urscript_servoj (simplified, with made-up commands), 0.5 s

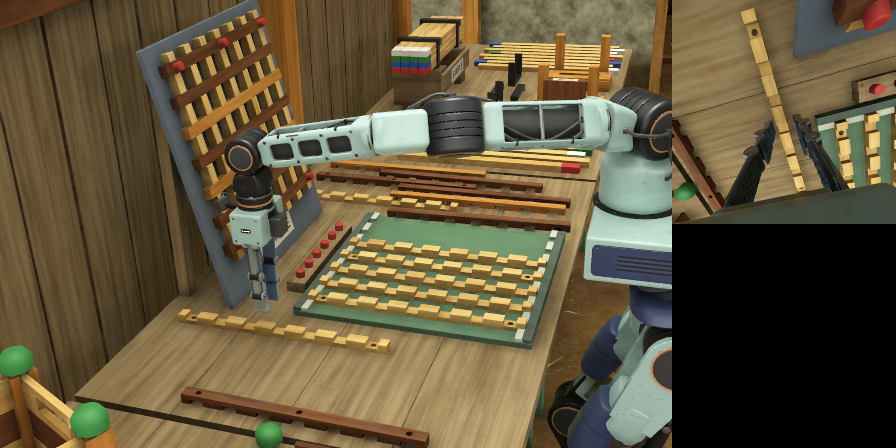R joints 135 -80 114 50 65 79 0, 648 253 76, -1 -1 -100, -1 -100 1, 34. Torso joints 385. Base. Camera -4 1531 873, 33 -84 -42, -94 -34 -6
servoj([2.3594, -1.3885, 1.9946, 0.8762, 1.1406, 1.3867, -0.0053])
rq_move(192)
set_torso([0.385])
set_base([0.000, 0.000, 0.0000])

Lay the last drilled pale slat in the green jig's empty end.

servoj([2.3801, -1.4081, 2.0013, 0.8229, 1.1506, 1.3827, 0.0214])
